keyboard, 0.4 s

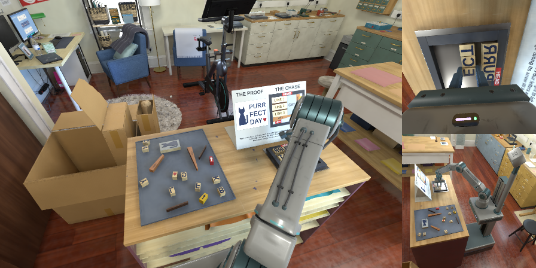R 433 687 619, -1 100 -1, -28 1 96, 29. Base. Camera 719, 0 67 75, 100 0 0

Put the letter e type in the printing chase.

> a2 f4 w1 z15
